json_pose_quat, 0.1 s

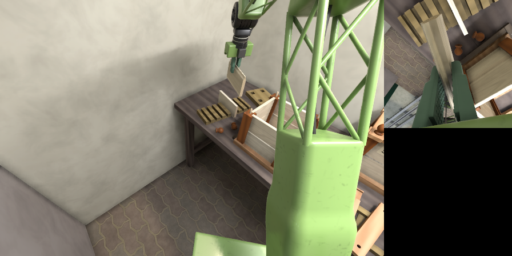R 834 142 302, 0 1 -100, 36 -93 -1, 12. Base. Camera 20 209 723, 69 12 -71, 17 -99 0
{"arm": {"position": [0.834, 0.142, 0.302], "rotation": [0.003, -0.984, -0.181, 0.000], "gripper": 0.012}, "base": [0.000, 0.000, 0.000]}

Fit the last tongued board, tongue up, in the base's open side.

{"arm": {"position": [0.807, 0.101, 0.322], "rotation": [-0.001, -0.994, -0.112, 0.000], "gripper": 0.000}}
